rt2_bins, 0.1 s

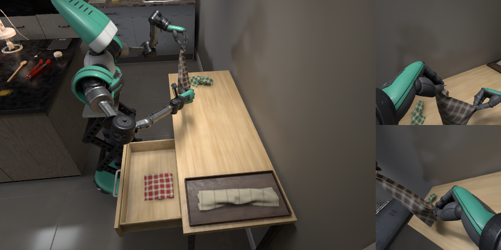R 470 -46 1074, -13 94 -31, 99 14 2, 0, tips 14 40 125, 20 51 126, 3 47 125, -13 47 121, -27 49 109. L 483 83 1280, 27 -44 -86, -95 0 -30, 0, tips 15 -39 125, 21 -49 125, 5 -49 126, -13 -47 122, -28 -49 110. Base. Camera 354 -1139 1863, 9 71 -70, 99 -12 0

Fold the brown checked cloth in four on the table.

0 128 128 128 128 128 128 255 128 128 128 128 128 128 128 128 128 128 128 128 128 128 128 128 128 128 128 128 128 255 128 128 128 128 128 128 128 128 128 128 128 128 128 128 128 128 128 128
